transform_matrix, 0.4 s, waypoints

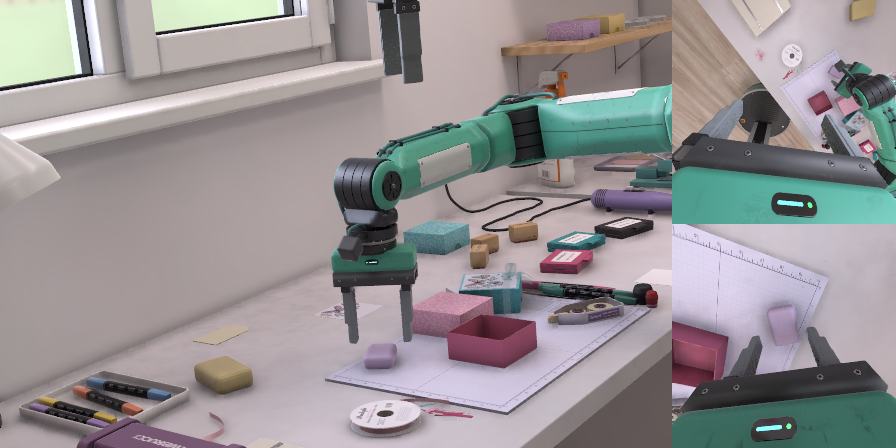R 589 -334 45, 1 1 -100, 96 -29 1, 64. L 569 -103 424, 0 0 -100, 0 -100 0, 110. Camera 786 1127 532, -10 -97 -22, -99 12 -10
right matrix: 0.293 0.956 0.011 0.589 0.956 -0.293 0.010 -0.334 0.013 0.007 -1.000 0.045; gripper: 0.064
left matrix: 1.000 0.001 -0.002 0.569 0.001 -1.000 0.002 -0.103 -0.002 -0.002 -1.000 0.424; gripper: 0.110

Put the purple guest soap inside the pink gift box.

right matrix: 0.292 0.956 0.010 0.589 0.956 -0.293 0.010 -0.334 0.012 0.007 -1.000 0.026
left matrix: 1.000 0.001 -0.001 0.569 0.001 -1.000 0.000 -0.103 -0.001 0.000 -1.000 0.424
